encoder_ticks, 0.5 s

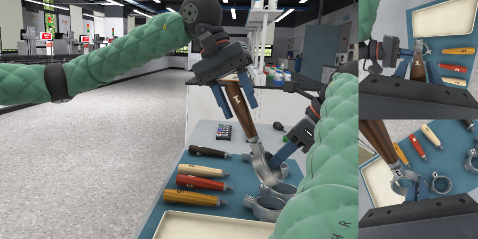R joints 76 20 -57 63 -78 102 101, 937 -39 996, -32 50 -81, 83 56 1, 7. L joints 85 30 -66 94 -95 83 98, 872 5 1104, 25 -41 -87, -53 70 -48, 46. Torso joints 591. Camera 492 -493 1218, 43 88 -22, 90 -43 3
2918,2272,1394,2764,1158,3214,3199,7,3013,2390,1300,3116,962,2988,3166,46,591

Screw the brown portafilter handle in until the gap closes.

2919,2271,1395,2762,1160,3216,3199,0,2996,2382,1325,3114,948,3005,3896,46,591
